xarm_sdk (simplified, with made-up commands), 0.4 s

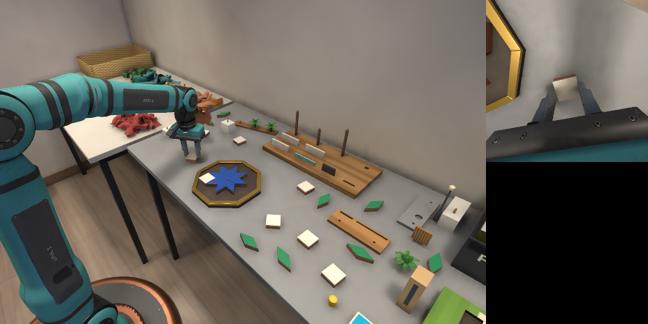R 486 403 34, -1 0 -100, -80 60 1, 41. Base. Camera 387 -508 637, 25 77 -59, 94 -35 -5
arm.set_servo_cartesian([485.6, 402.9, 34.4, 179.7, -0.2, -126.7])
arm.set_gripper_position(313)
base.move(0.0, 0.0, 0.0)

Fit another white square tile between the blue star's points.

arm.set_servo_cartesian([521.0, 327.7, 63.1, 180.0, 0.2, -119.2])
arm.set_gripper_position(283)
base.move(0.1, -0.1, 0.0)
